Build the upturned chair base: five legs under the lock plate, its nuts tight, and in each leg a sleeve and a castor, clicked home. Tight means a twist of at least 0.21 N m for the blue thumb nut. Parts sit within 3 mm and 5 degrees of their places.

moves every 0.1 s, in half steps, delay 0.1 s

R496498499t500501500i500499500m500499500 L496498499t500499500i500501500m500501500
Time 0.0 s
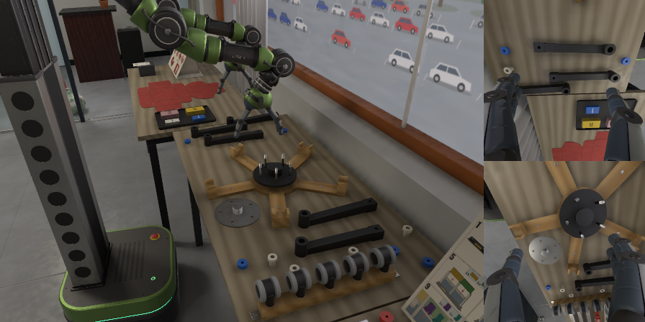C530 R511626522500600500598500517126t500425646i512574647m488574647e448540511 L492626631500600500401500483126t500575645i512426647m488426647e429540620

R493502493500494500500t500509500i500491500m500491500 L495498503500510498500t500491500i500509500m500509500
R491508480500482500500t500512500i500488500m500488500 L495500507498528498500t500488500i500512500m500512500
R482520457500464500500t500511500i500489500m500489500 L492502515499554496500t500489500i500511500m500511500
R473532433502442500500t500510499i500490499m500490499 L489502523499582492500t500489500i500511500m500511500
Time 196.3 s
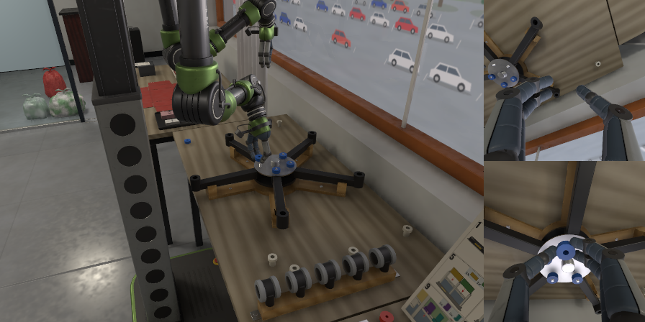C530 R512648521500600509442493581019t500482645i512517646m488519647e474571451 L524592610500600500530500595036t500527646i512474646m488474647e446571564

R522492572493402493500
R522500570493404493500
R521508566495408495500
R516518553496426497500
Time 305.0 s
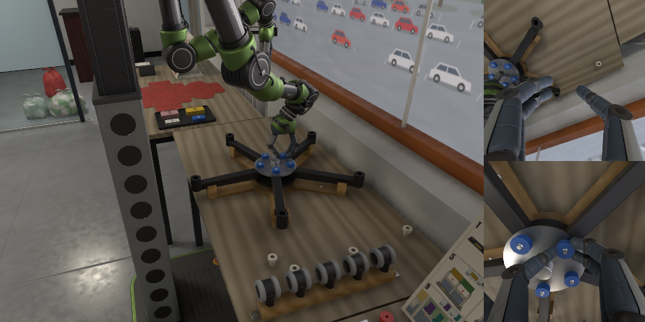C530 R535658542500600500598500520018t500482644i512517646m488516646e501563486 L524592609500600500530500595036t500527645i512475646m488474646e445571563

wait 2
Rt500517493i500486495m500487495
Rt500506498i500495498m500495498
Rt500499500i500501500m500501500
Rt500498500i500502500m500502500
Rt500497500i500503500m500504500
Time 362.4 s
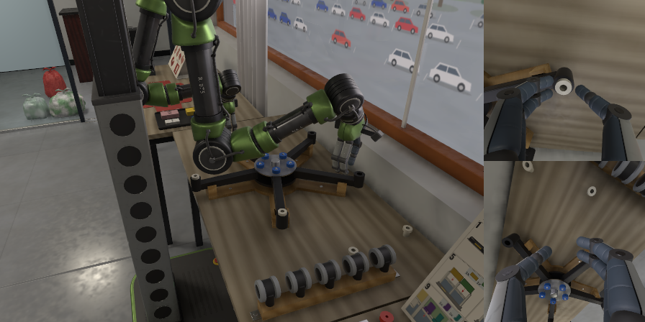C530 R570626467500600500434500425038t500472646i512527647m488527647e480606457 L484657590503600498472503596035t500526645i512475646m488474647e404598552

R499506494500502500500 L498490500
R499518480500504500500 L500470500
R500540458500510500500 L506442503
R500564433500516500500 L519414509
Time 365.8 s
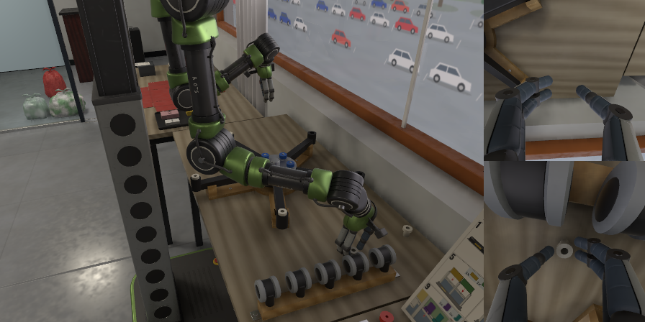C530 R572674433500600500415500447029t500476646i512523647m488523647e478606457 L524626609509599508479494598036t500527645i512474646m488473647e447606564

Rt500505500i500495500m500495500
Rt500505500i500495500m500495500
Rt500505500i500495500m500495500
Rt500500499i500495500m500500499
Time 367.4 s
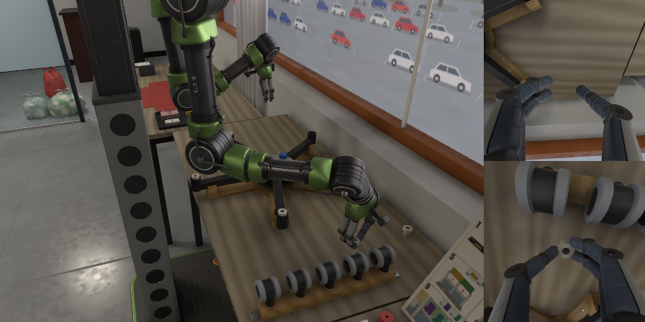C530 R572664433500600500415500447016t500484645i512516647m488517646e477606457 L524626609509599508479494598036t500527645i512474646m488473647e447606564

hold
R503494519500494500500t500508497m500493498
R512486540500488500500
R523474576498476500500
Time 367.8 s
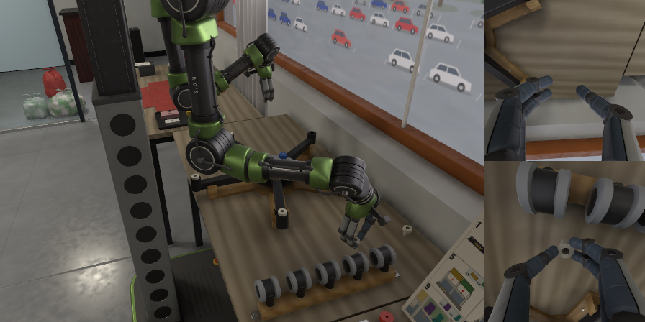C530 R572664434500600500416500446016t500483645i512516647m488516646e477606457 L524626609509599508479494598036t500527645i512474646m488473647e447606564

R533466606498468500500i500493497
R540458627498462500500
R544456640500460500500
R545454644500458502500t500510497i500492497m500491497
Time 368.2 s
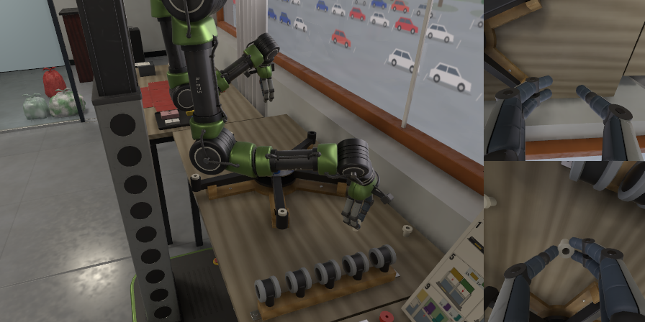C530 R577659450500600498426499433016t500483645i512516646m488517646e480606457 L524626609509599508479494598036t500527645i512474646m488473647e447606564

R547454646500456502500
R545456646500456502500
R545456648500456502500
R545460648500456500500
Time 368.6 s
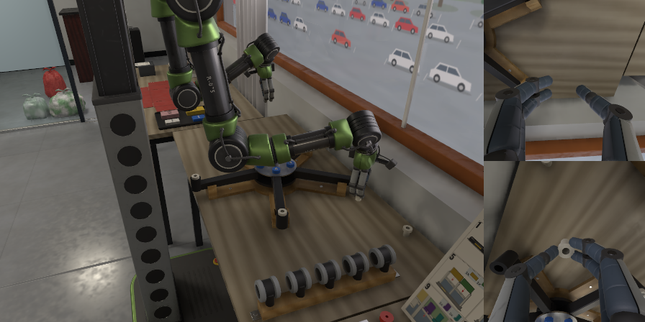C530 R585651475499600497445497416015t500484645i512516646m488516646e490605458 L524626609509599508479494598036t500527645i512474646m488473647e447606564

R545466644500458502500
R538482623500464502500
R530498597502470502500
R518518559502482500500
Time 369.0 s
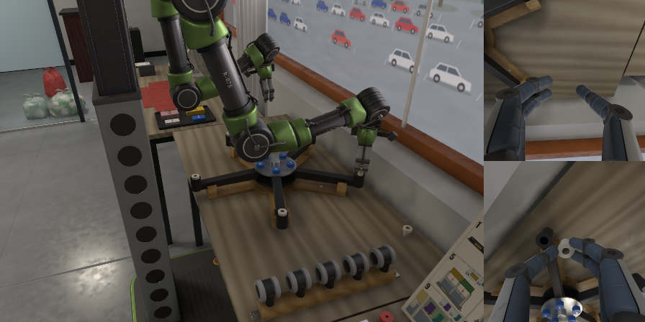C530 R593646500499600496468495405015t500484645i512516646m488516646e505601464 L524627609509599508479494598036t500527645i512474646m488473647e447606564

R508530529502490498500
R501526508
hold
R498504500
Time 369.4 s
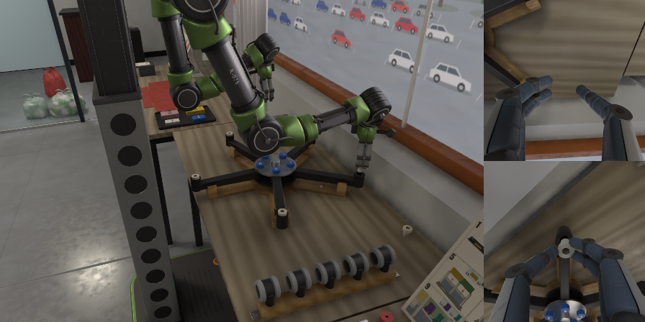C530 R595650508499600496476496403015t500484645i512516646m488516646e509600467 L524626609509599508479494598036t500527645i512474646m488473647e447606564

hold
hold
hold
R500502498
R500506498
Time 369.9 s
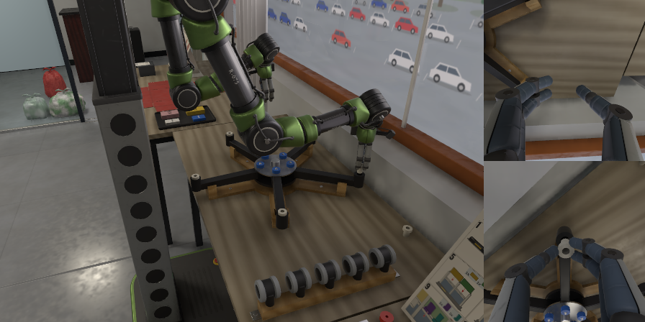C530 R595651508499600496476496403015t500484645i512516646m488516646e509600467 L524627609509599508479494598036t500527645i512474646m488473647e447606564

R500514500
R498520500
R498526500
R498526500
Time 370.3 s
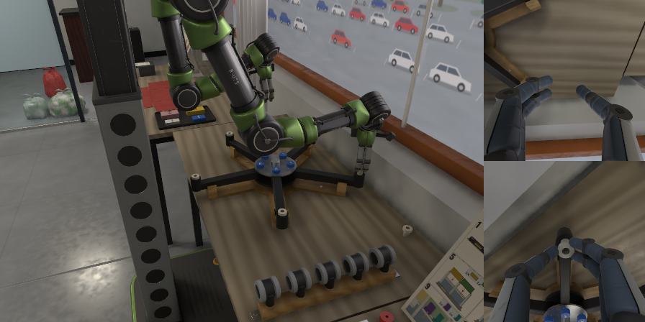C530 R596653508499600496477496403015t500484645i512516646m488516646e509600467 L524626609509599508479494598036t500527645i512474646m488473647e447606564

R498518500
R498508500
hold
hold
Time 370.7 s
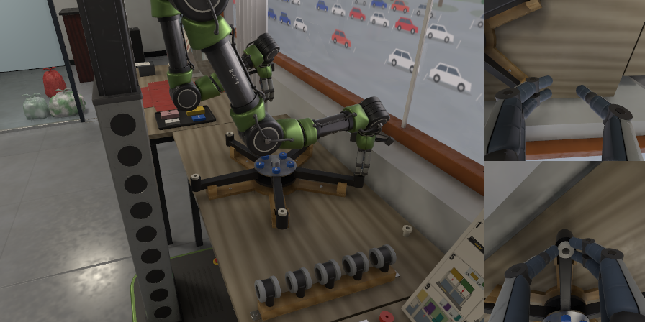C530 R596656508499600496476496403015t500484645i512516646m488516646e509600467 L524626609509599508479494598036t500527645i512474646m488473647e447606564

hold
Rt500507497i500494498m500493498
Rt500502499i500498499m500498499
Rt500499500i500501500m500501500
Rt500498500i500502500m500502500
Rt500497500i500503500m500503500
Rt500496500i500504500m500504500
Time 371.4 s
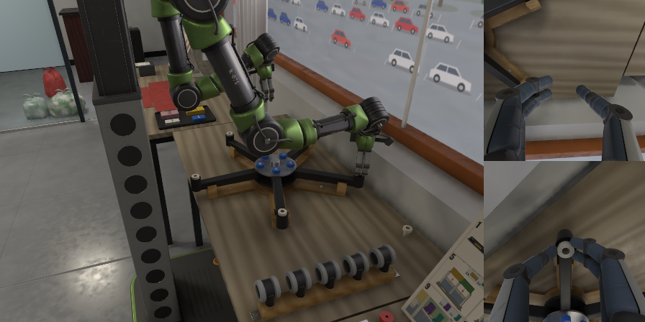C530 R596656508499600496476496403019t500481645i512517646m488518647e509600467 L524626609509599508479494598036t500527645i512474646m488473647e447606564

Rt500492500i500509500m500509500
Ri500507500m500507500
hold
Rm500501500
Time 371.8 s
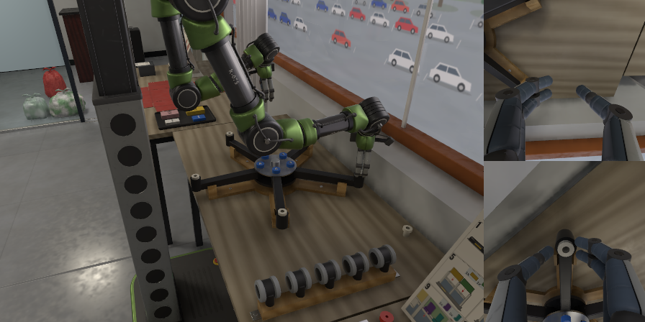C530 R596656508499600496476496403034t500474645i512525646m488526647e509600467 L524626609509599508479494598036t500527645i512474646m488473647e447606564

R498496498
R498480498
R499458496
R504438486500502500500
R511432467500504500500
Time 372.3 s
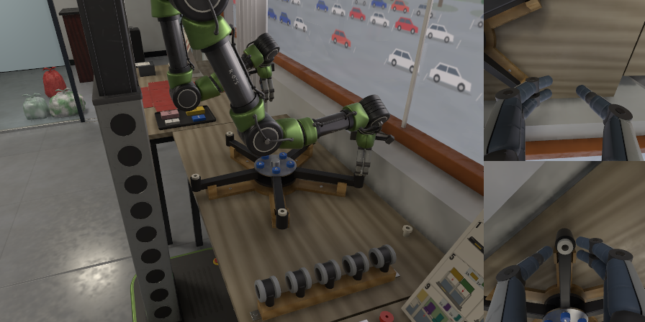C530 R596654508499600496476496403036t500473645i512526646m488526647e509600467 L524627609509599508479494598036t500527645i512474646m488473647e447606564

R524448435500510500500
R536472406502512500500
R546502379502516500500
R550524366502518498500
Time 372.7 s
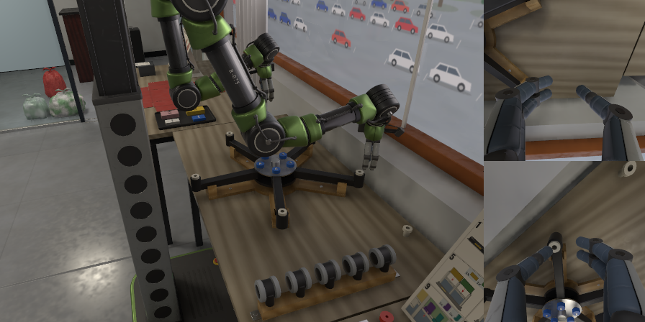C530 R599644498499600497472497404036t500473645i512526646m488526647e511599465 L524627610509599507479494598036t500527645i512474646m488473647e447606564

R553540362502518498500
R553546362502518498500
R550550366502518498500
R547548375502516498500
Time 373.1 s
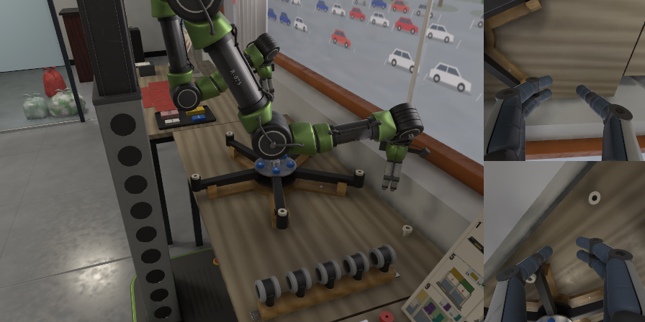C530 R609650475499600499462499407036t500473645i512526646m488526647e516597458 L524626609509599508479494598036t500527645i512474646m488473647e447606564

R537540398500514498500
R525528427
R514514460498506498500
R505504482
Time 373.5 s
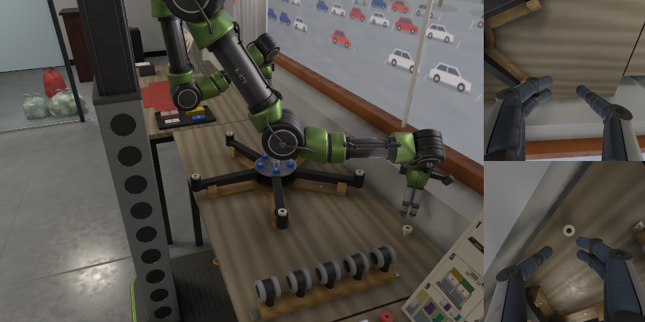C530 R616658457500600500454500411036t500473645i512526646m488526647e523594451 L524626609509599508479494598036t500527645i512474646m488473647e447606564

hold
R498498500500500500500
hold
hold
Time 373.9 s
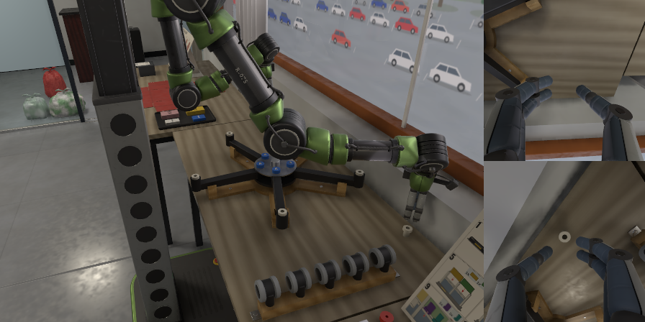C530 R617659454500600500453500412036t500473645i512526646m488526647e524593451 L524626609509599508479494598036t500527645i512474646m488473647e447606564

hold
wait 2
R496496501
hold
hold
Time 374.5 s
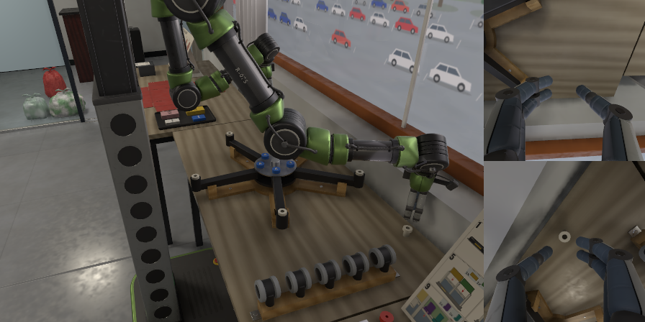C530 R617659454500600500453500412036t500473645i512526646m488526647e524593450 L524626609509599508479494598036t500527645i512474646m488473647e447606564

hold
R500514500t500499500i500501500m500501500
R500532500
R498554500
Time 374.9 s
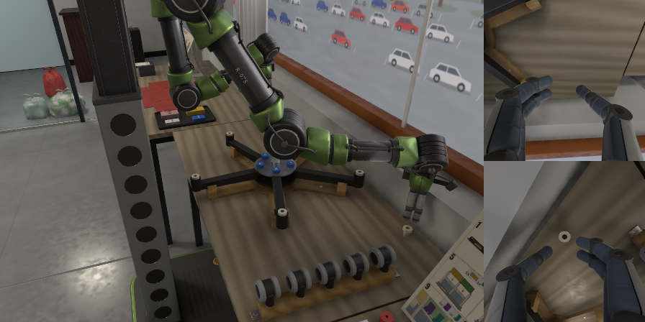C530 R617660454500600500453500412037t500473645i512526646m488526647e524593451 L524626609509599508479494598036t500527645i512474646m488473647e447606564

R498568500
R498564500
R498550500
R498528502
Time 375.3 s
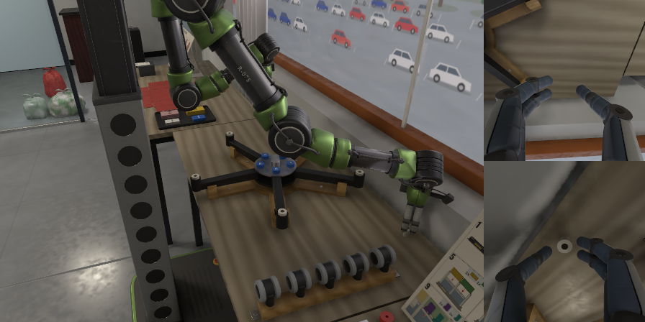C530 R617671454500600500453500412038t500472645i512527646m488527647e526591450 L524626609509599508479494598036t500527645i512474646m488473647e447606564

hold
hold
R498498500
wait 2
Rt500505500i500495500m500495500
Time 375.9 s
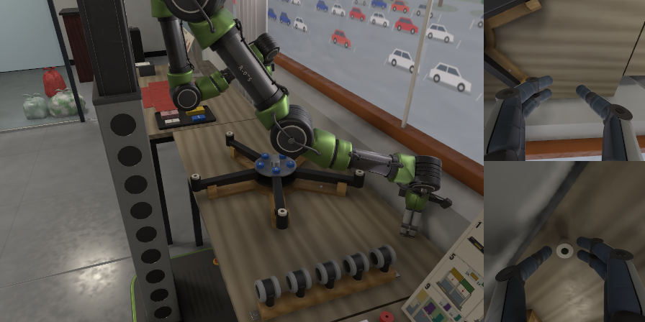C530 R617674454500600500453500412038t500472645i512527646m488527647e528591450 L524626609509599508479494598036t500527645i512474646m488473647e447606564

hold
Rt500505500m500495500
Rt500505500i500495500m500495500
Rt500505500i500495500m500495500
Rt500505500i500495500m500495500
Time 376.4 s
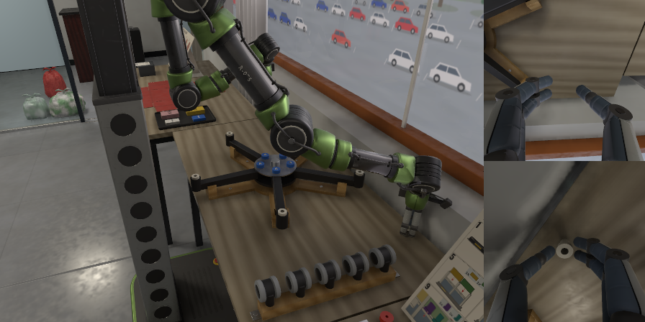C530 R617674454500600500453500412027t500478645i512522646m488521647e528591450 L524626609509599508479494598036t500527645i512474646m488473647e447606564

Rt500505500i500495500m500495500
Rt500499500i500495500m500495500
Rt500503499i500498499m500498499
Rt500507497i500496498m500496498
Rt500513495i500494497m500494497
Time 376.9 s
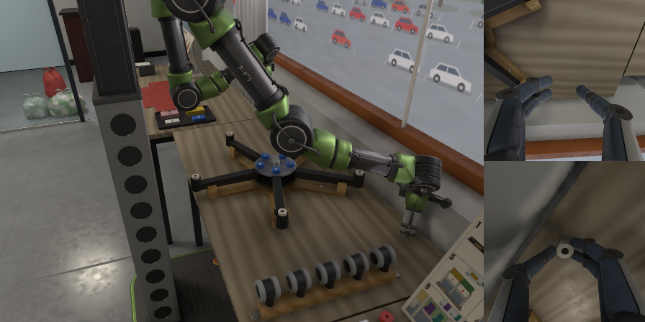C530 R617674454500600500453500412019t500480646i512517647m488517647e528591450 L524626609509599508479494598036t500527645i512474646m488473647e447606564

hold
R498488500i500492497m500492497
R498470500t500509497
R498454500
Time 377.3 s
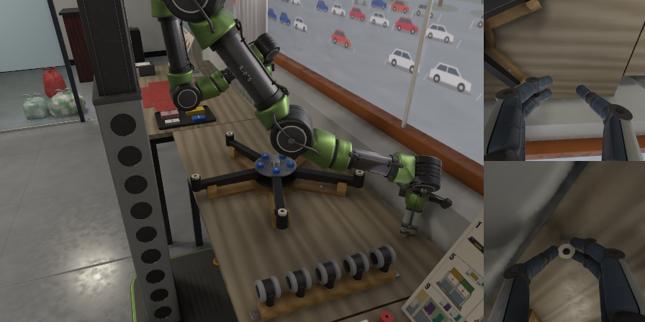C530 R617673454500600500453500411017t500483644i512517646m488517646e527591450 L524626609509599508479494598036t500527645i512474646m488473647e447606564

R496446501
R498454502
R498470502
hold
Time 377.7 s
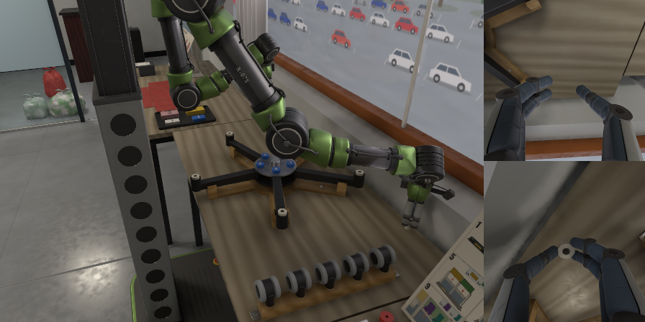C530 R617665454500600500453500412017t500483644i512517646m488517646e525592450 L524626609509599508479494598036t500527645i512474646m488473647e447606564

hold
hold
R490494513500496500500
R479488531500492500500
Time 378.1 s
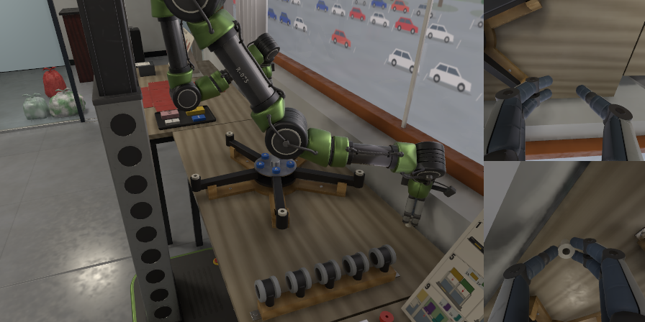C530 R617664454500600500453500411017t500483644i512517646m488517646e525593450 L524626609509599508479494598036t500527645i512474646m488473647e447606564

R461478559500484500500
R446468581498478500500
R433462599498472500500
R425460610498468500500
